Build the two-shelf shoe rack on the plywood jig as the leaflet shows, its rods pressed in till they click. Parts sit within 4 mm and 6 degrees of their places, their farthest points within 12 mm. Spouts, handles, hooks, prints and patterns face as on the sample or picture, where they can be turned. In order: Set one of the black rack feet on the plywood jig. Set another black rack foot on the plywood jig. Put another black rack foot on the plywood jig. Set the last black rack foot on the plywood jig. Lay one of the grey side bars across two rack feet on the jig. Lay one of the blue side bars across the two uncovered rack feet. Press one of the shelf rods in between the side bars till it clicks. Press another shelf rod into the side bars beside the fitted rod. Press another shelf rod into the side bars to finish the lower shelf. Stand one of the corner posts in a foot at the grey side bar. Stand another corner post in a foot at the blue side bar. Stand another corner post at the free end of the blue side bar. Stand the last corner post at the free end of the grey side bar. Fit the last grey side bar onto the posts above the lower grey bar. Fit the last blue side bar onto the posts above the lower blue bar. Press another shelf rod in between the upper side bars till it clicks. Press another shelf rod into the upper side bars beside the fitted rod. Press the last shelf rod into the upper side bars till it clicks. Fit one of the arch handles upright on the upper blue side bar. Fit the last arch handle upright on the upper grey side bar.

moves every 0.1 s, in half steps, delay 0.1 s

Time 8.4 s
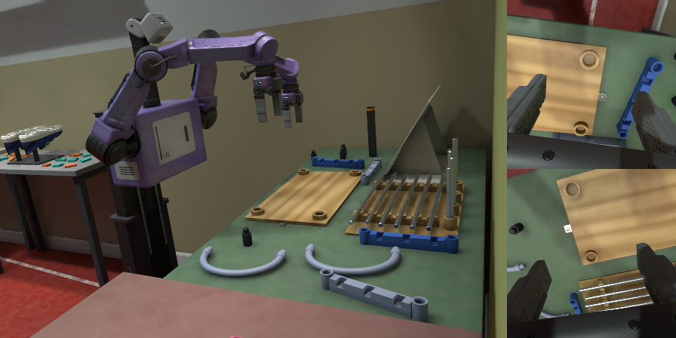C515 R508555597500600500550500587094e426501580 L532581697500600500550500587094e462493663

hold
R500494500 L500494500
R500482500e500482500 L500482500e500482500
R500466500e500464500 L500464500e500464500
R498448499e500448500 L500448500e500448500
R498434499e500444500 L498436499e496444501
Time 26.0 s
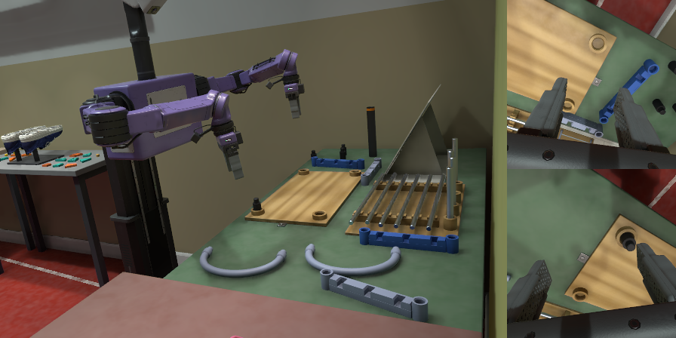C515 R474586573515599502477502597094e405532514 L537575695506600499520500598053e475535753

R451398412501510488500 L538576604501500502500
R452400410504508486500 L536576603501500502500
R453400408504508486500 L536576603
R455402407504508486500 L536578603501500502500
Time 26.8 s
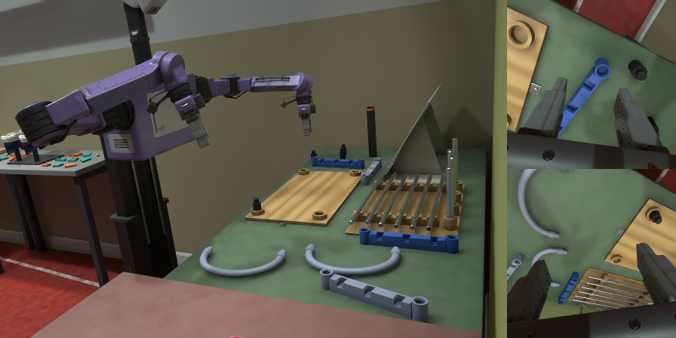C515 R459553542531595504487501599094e368527511 L549601729502600499520500598053e469538756

R467428423504510485500 L531580598502500501500
R478450444504508486500 L528574588501500502500
R488472470 L522564572501500502500
L515546552
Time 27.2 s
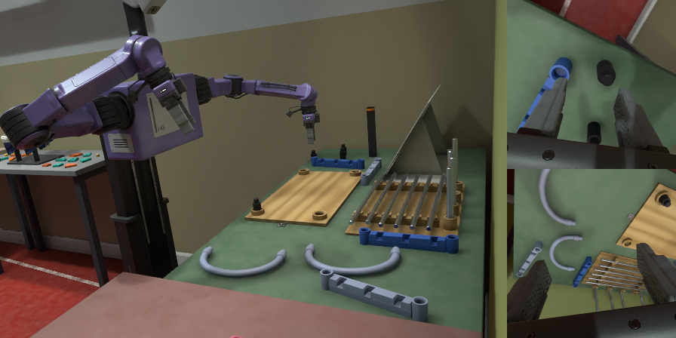C515 R454544532539592504491499600094e359528513 L553614744500600500520500598053e473538754

R499498496500502500500 L509526527
hold
hold
hold
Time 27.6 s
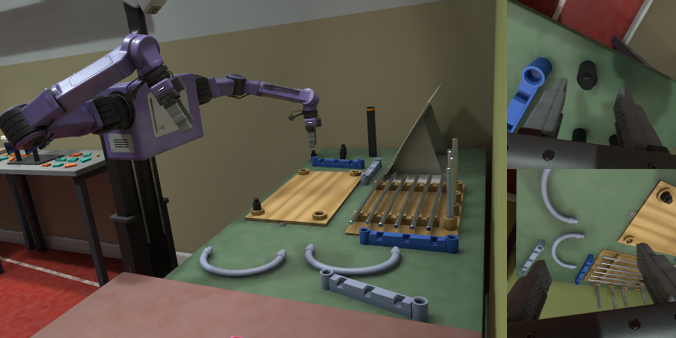C515 R454543531539592504492499600094e358528513 L554618748500600500520500598053e474538754

hold
hold
hold
L499518496
L496536491
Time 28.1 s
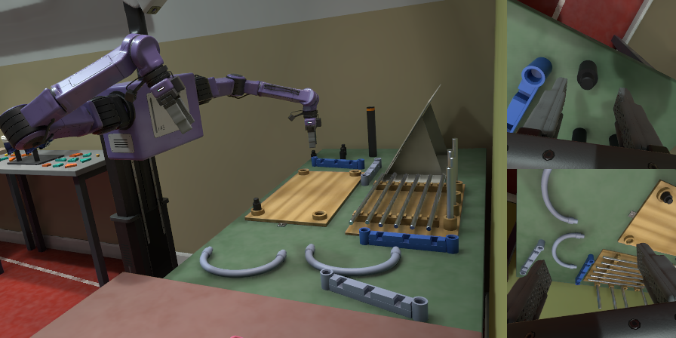C515 R454543531539592504492499600094e359528513 L554618748500600500520500598053e474538754

L496554491
L497562495
L499556498
L500544500
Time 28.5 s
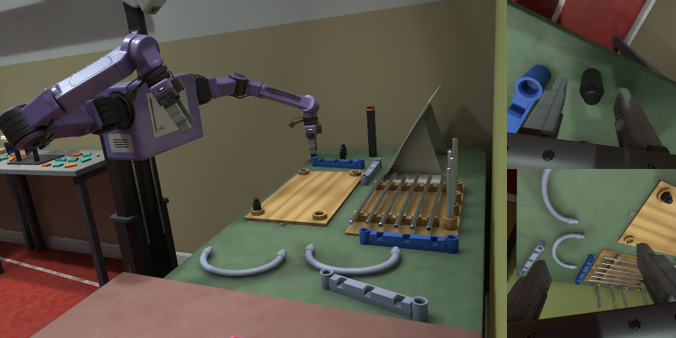C515 R454543531539592504492499600094e359528513 L554626747500600500520500598053e476538752

L500526500
L500512500500500500500
hold
L500500500
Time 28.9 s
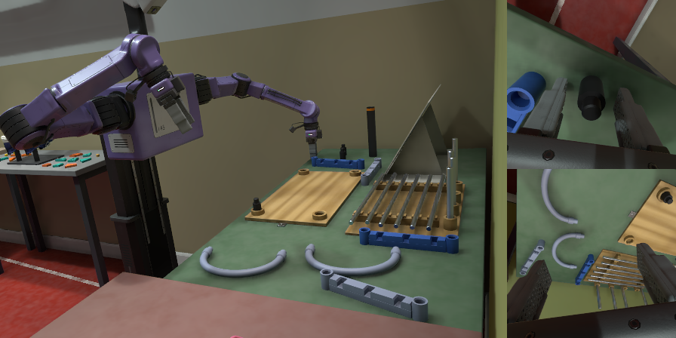C515 R454543531539592504492499600094e359528513 L554631747500600500520500598053e479538751

hold
L500500500500500500460
L500500500500500500460
L500500500500500500466
hold
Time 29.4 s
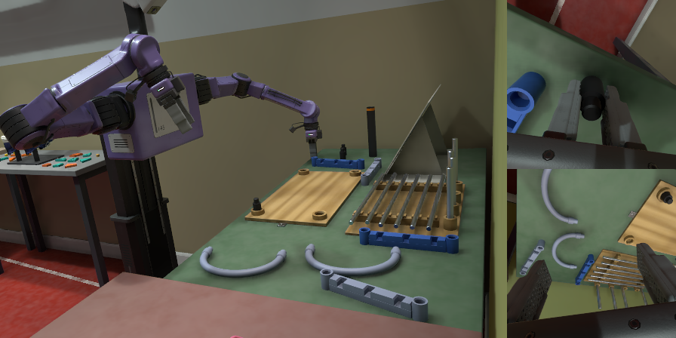C515 R454543531539592504492499600094e359528513 L554631747500600500520500598025e479538751

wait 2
L499476498
L496452491
L486430469
L475420448
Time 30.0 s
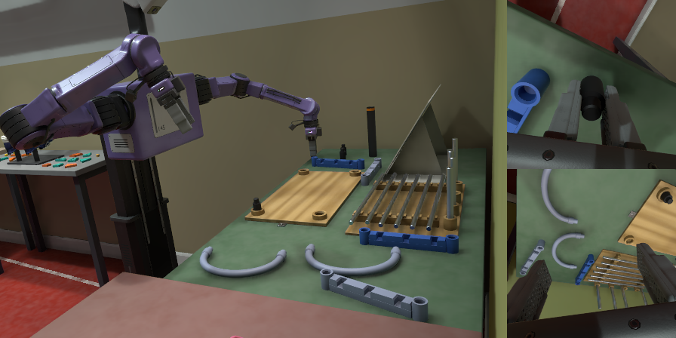C515 R455543531539592504492499600094e359528513 L554627746500600500520500598025e477538752

L465422422
L458432403
L456454388
L456476380
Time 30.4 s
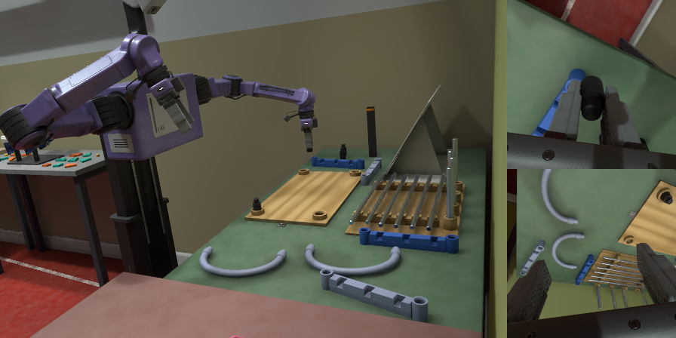C515 R454543531539592504492499600094e359528513 L548614733500600500520499598025e470539756

L460498375
L463514372
L464528372
L467536377
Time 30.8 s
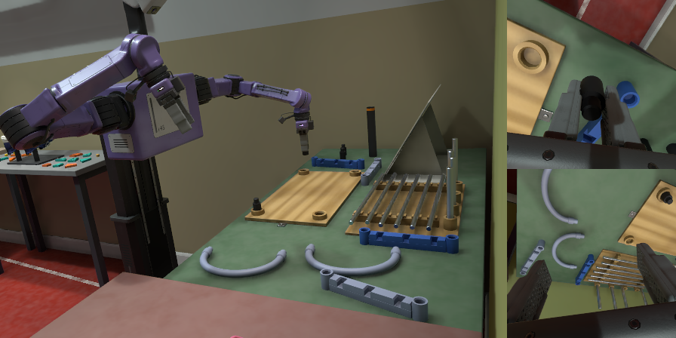C515 R454543531539592504492499600094e359528513 L541614709500600501520499598025e473538754

L475534396
L481528418
L487518449
hold
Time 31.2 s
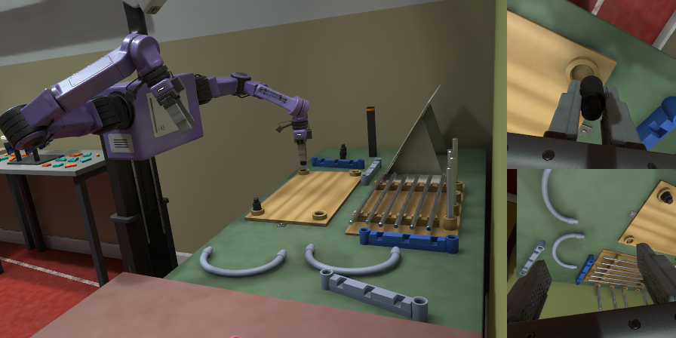C515 R454543531539592504492499600094e359528513 L537619695500600501520499598025e479537751

hold
hold
hold
L500500500
L500508500
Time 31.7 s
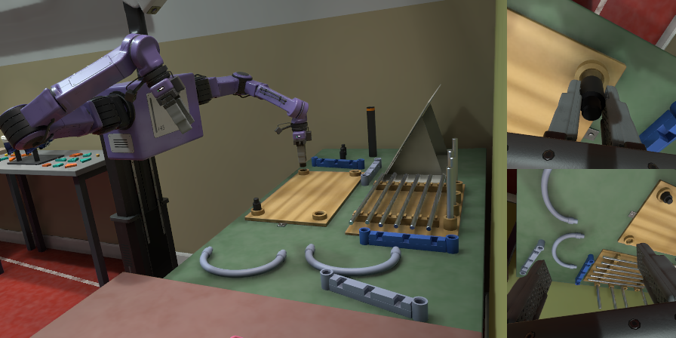C515 R454543531539592504492499600094e359528513 L537620693500600500520500598025e481537750

L500520500499502502500
L500530500
L502534501
L502532501
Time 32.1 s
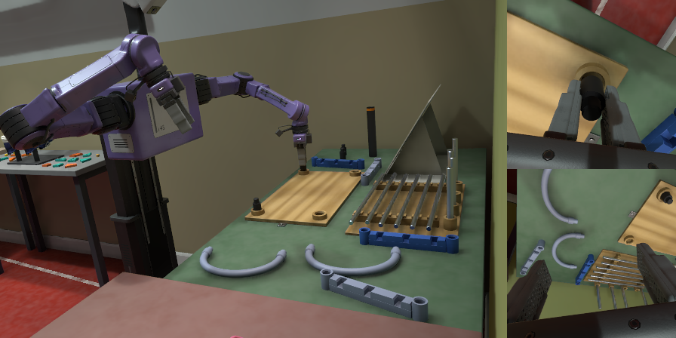C515 R454543531539592504492499600094e359528513 L537623693499600500521500598025e482537749

L499530502
L499524502
hold
L500506500
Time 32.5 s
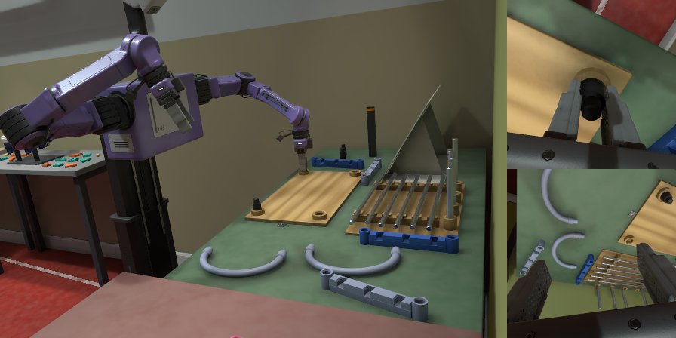C515 R454543531539592504492499600094e359528513 L537628694499600500521500598025e484537748

hold
hold
L500506500499500502517
hold
L500504500
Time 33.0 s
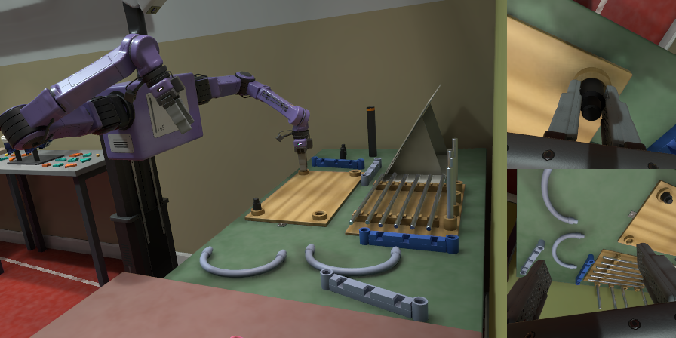C515 R454543531539592504492499600094e358528513 L537628694499600500521500598037e484537748

hold
L498494499
L500476500
L502456501
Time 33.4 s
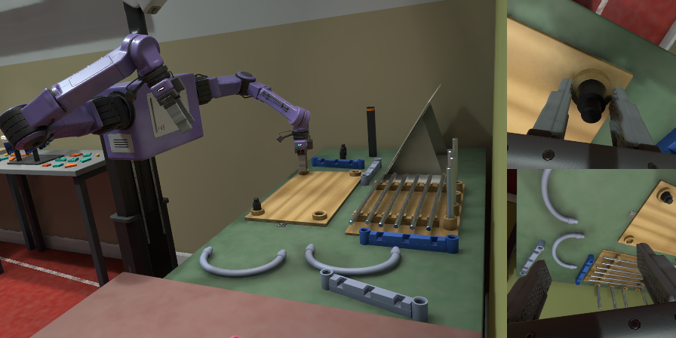C515 R454543531539592504492499600094e359528513 L537628694499600500521500598042e484537748

L502440501
L500436500
L500444500
L500460500
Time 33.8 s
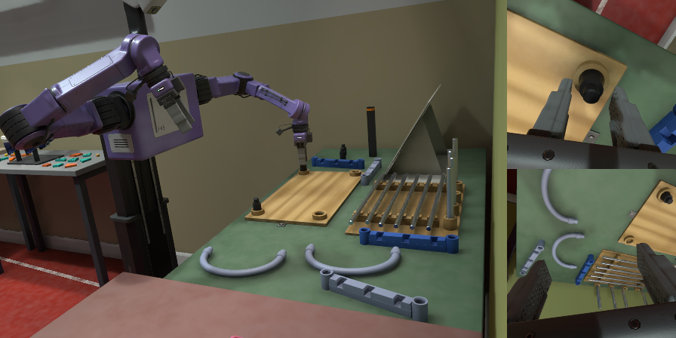C515 R454543531539592504492499600094e359528513 L537620694499600500521500598042e481537749

L500476500
L500490500
hold
hold
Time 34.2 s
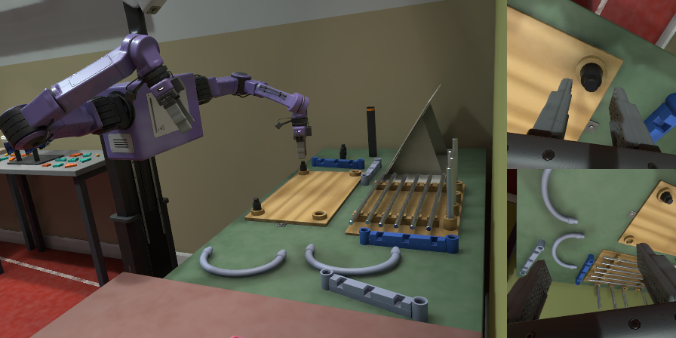C515 R454543531539592504492499600094e359528513 L537615694499600500521500598042e480537750

B501500500
B508500502
B521500504
B536500507
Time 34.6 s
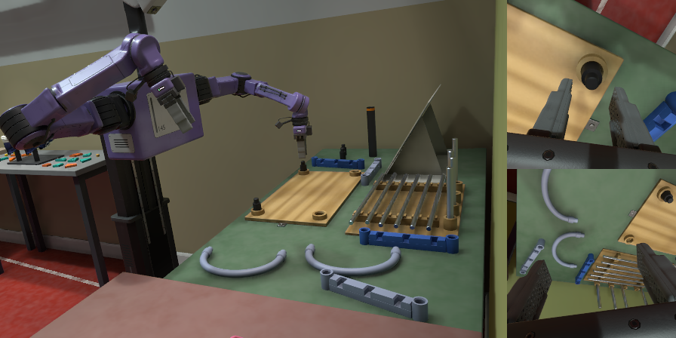C515 R457543530539592504492500600094e363528511 L539614693499600500520501598042e483537749

B548500510
B556501512
L505502497500500500500 B559501512
B557501510
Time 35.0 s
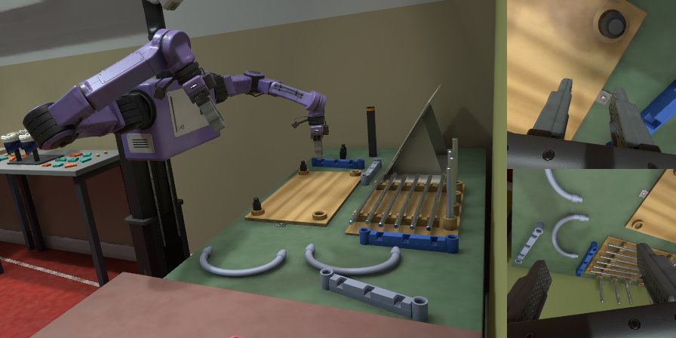C515 R483544520538592505488499599094e387528499 L559615686499600500517500599042e499537741

B550500508
B540500507
L496498501 B527500506
B512500504
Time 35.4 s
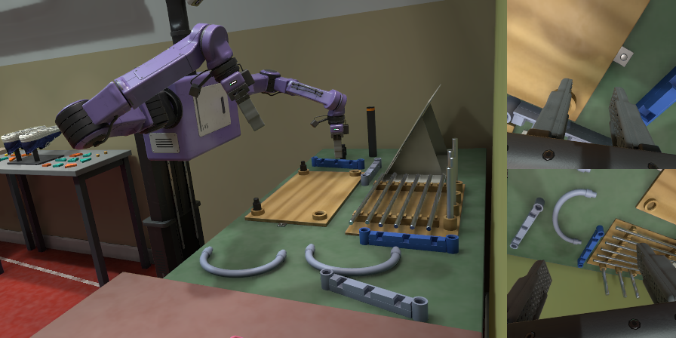C515 R500544514538592506486499599094e403528491 L573615681499600500515500599042e511537735

hold
hold
hold
hold
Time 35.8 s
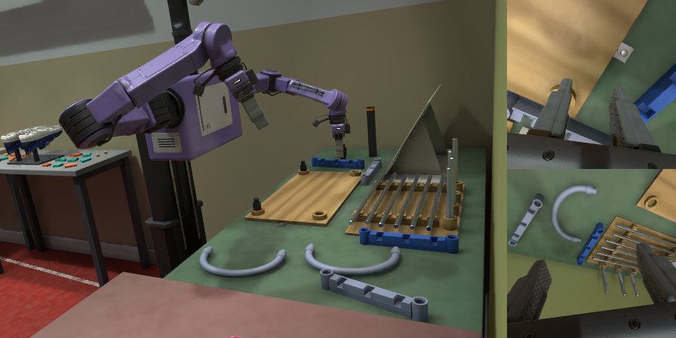C515 R500543514539592506486500599094e406528490 L573614681499600499515501599042e513537734

hold
hold
hold
hold
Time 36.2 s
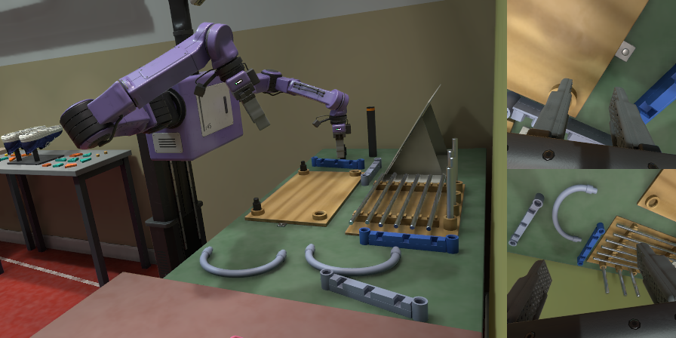C515 R501543514538592506486499599094e406528490 L574615681499600500515500599042e513537734

L506496522500502500510
L517492544499502502500
L527490574
L532488596499502502500
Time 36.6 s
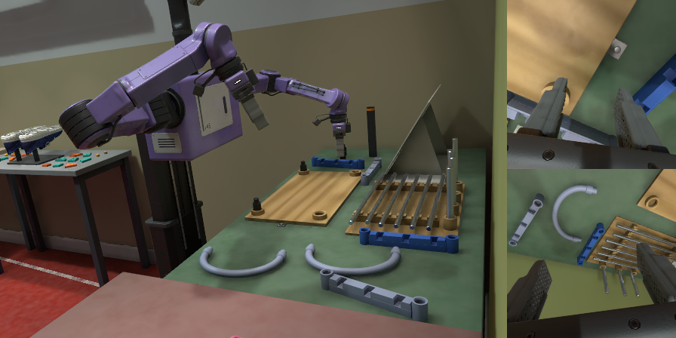C515 R501543514538592506486499599094e406528490 L575614685499600500515501599052e512537735

L532490612499502502500
L527492619499504502500
L524498623
L522502624
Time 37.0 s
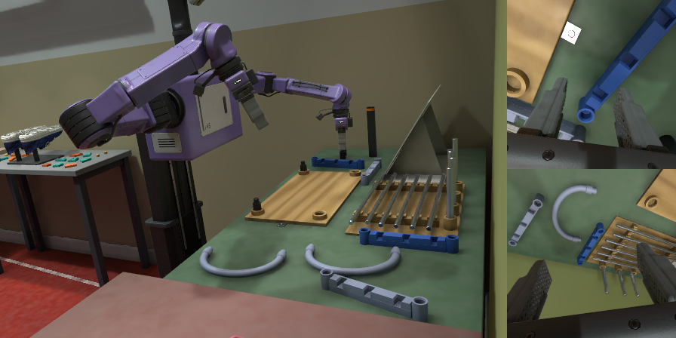C515 R501543514539592506486499599094e406528490 L580612703497600499517502599052e508538737

L520508624502502499500
L518512623
L516518623503502497500
L516520616501502496500
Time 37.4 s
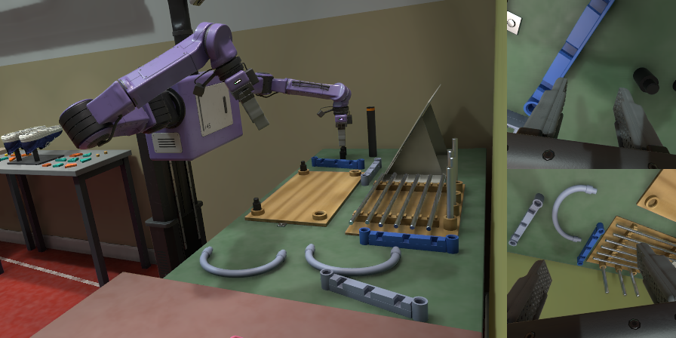C515 R501543514539592506486499599094e406528490 L584614724498600499518501598052e505539738

L512520599501502496500
L510518577501502496500
L508512548
L504506524503502497500
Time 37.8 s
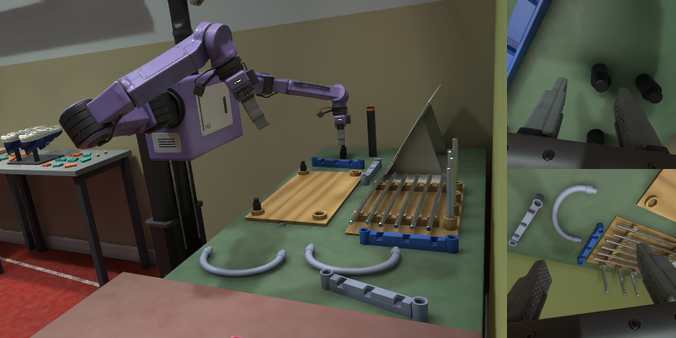C515 R501543514538592506486499599094e406528490 L586617741499600499519501598052e505539738

hold
hold
L501500498500500500500
hold
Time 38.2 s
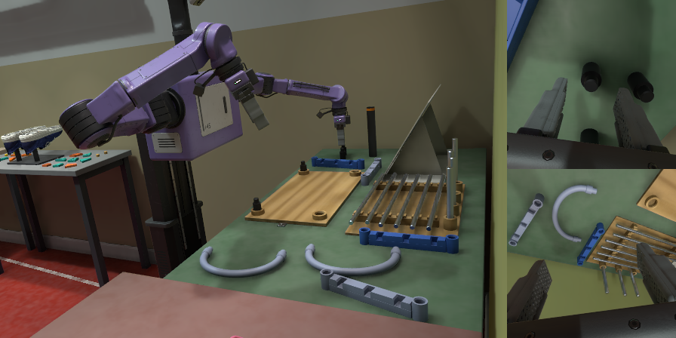C515 R501543514538592506486499599094e406528490 L586617742501600500520500598052e505539738

L500500500
hold
L500512500
L500534500
L500552500
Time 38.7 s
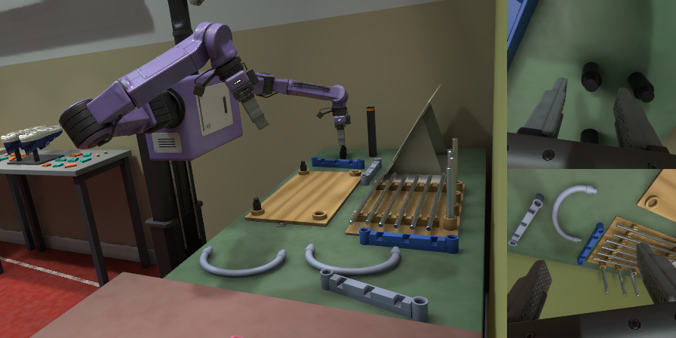C515 R501543514538592506486499599094e406528490 L586619742500600500520500598052e506539737

L500560500
L500556500
L499546502
L499530502
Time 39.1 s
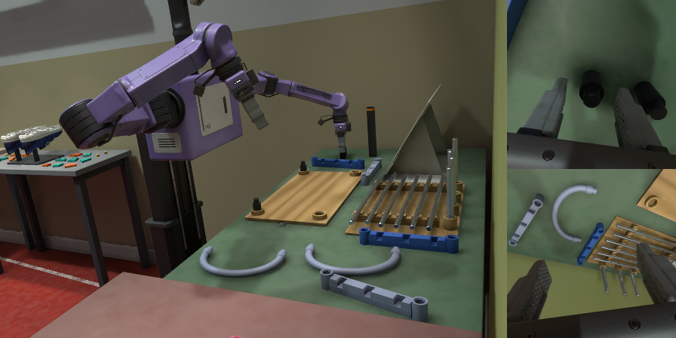C515 R501543514538592506486499599094e406528490 L586628742500600500520500598052e510539736

hold
L500506500
hold
hold
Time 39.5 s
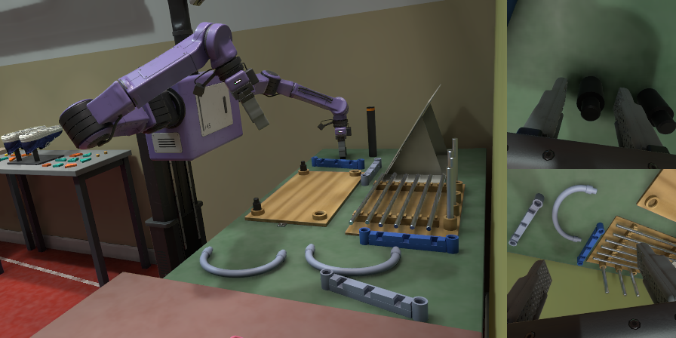C515 R501543514538592506486499599094e406528490 L586631742500600500520500598052e511539735

hold
L500498500500500500460
L498498499500500500460
L500500500500500500460
L500500500500500500490
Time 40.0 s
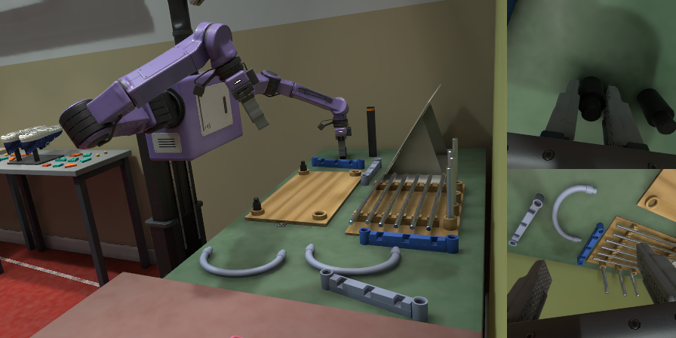C515 R501543514538592506486499599094e406528490 L586631742500600500520500598025e511539735

L500500500500500500490
L500500500500500500490
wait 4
L499482489
L498464479
L493448450
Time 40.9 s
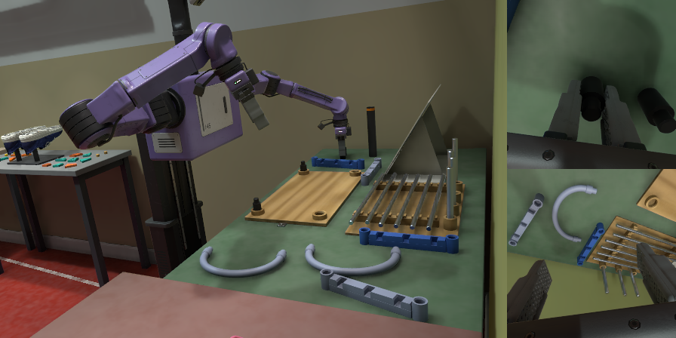C515 R501543514538592506486499599094e406528490 L586629741500600500520500598025e510539736

L488444424
L482442400
L477442386
L476446377
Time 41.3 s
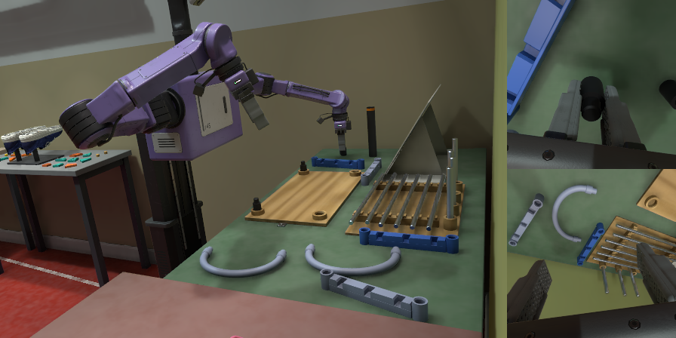C515 R501543514538592506486499599094e406528490 L584620729501600500520500598025e505540738

L473450372
L471456372
L467460369
L468466367
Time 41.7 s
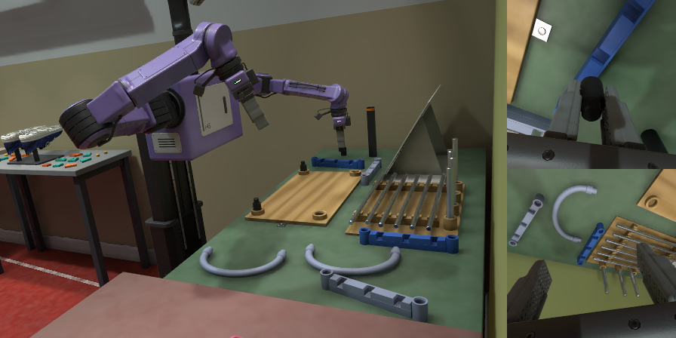C515 R501543514538592506486499599094e406528490 L580612708501600501520499598025e503539739

L466472366499500502500
L464478366
L462482367
L460486367
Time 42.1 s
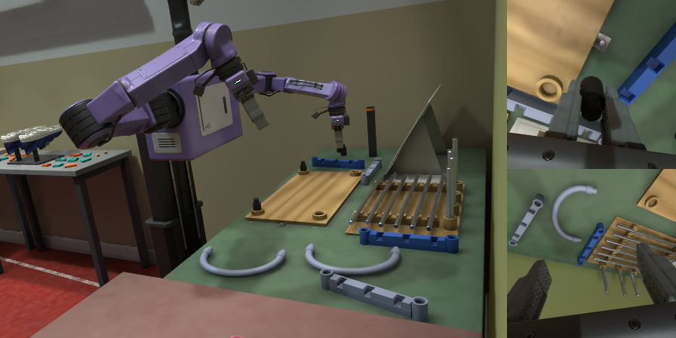C515 R501543514538592506486499599094e406528490 L574607685500600501520499598025e508538737

L460490367
L460494367
L458498366
L457504368
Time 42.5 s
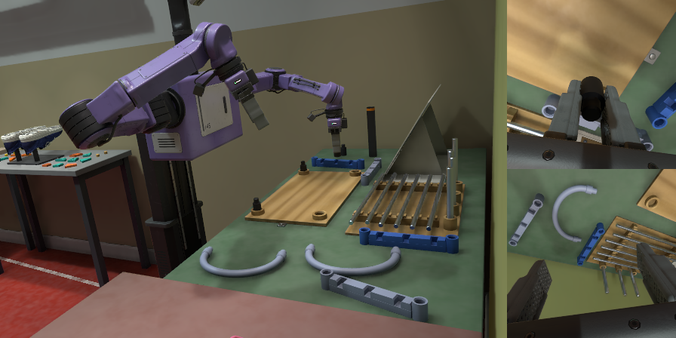C515 R501543514538592506486499599094e406528490 L568606663500600501520499598025e518535731

L457508368
L457510368e581486416
L457512368e577490409
L455516368e573494400
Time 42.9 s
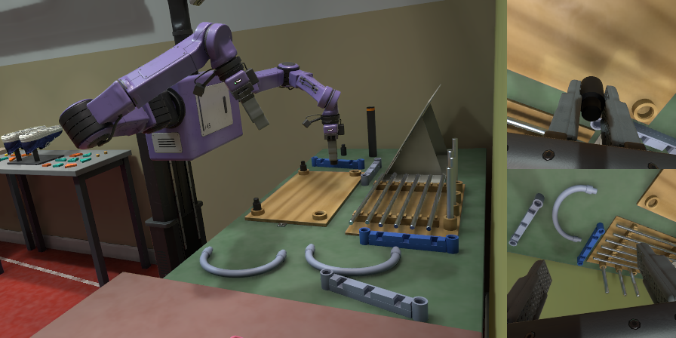C515 R501543514538592506486499599094e406528490 L560607641500600501520499598025e532532719

L455518368e568494388
L455520368e561496384
L457522370e552500379
L457524370e542506370
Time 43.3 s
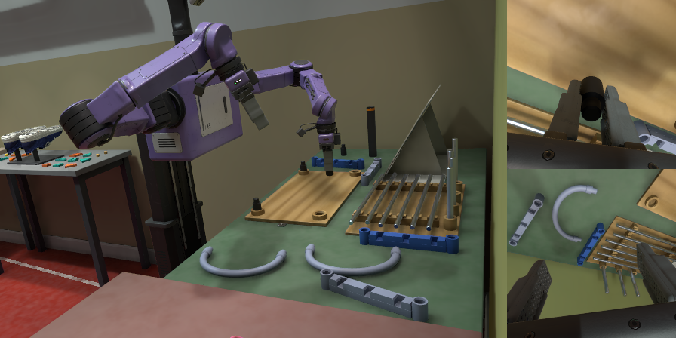C515 R501543514538592506486499599094e406528490 L553610619500600501520499598025e544531701

L457526370e532510368
L457526368e522516367
L457526368e511518368
L457528370e502520370
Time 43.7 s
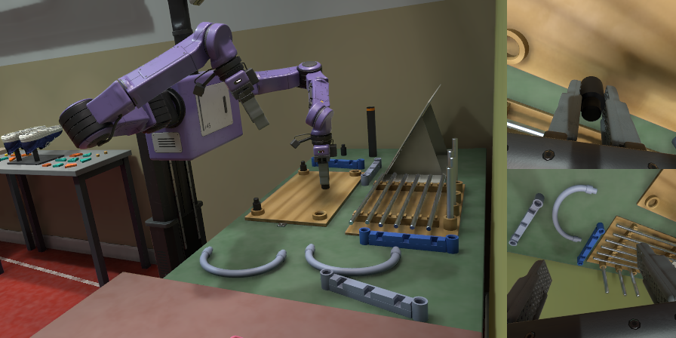C515 R501543514538592506486499599094e406527490 L545615594500600501520499598025e551532673

L458528374e491522375
L464524389e484524390
L472520412e483522412
L484512444
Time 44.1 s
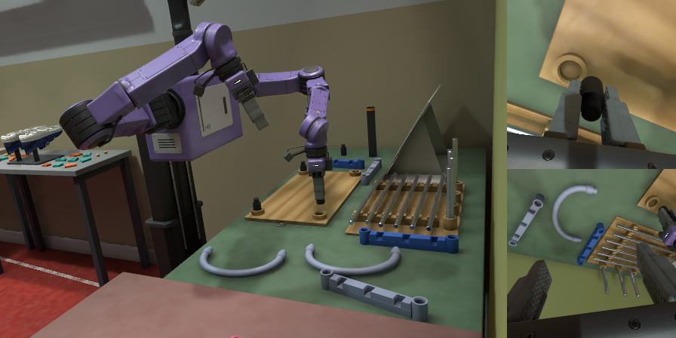C515 R501543514538592506486499599094e407528490 L538619575500600501520499598025e549536653

hold
hold
hold
hold
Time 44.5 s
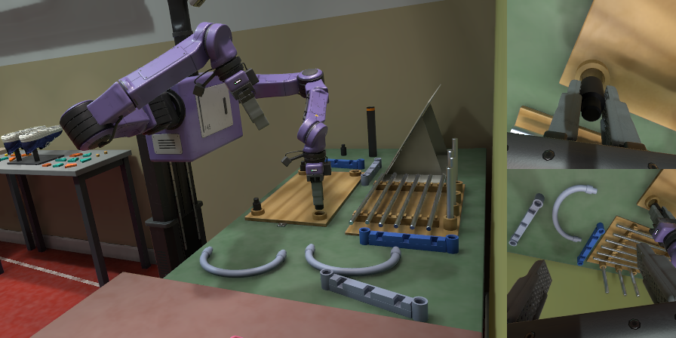C515 R501543514538592506486499599094e407528490 L537620572500600500520500598025e548537650

hold
L500514500
L498526501498500499500
L497532503
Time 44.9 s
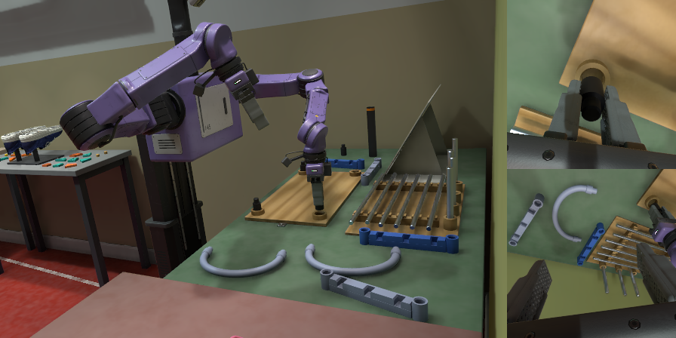C515 R501543514538592506486499599094e407528490 L537622572500600500520500598025e548538650

L498532501
L500530500
L500528500e497524497
L500520500e498516499
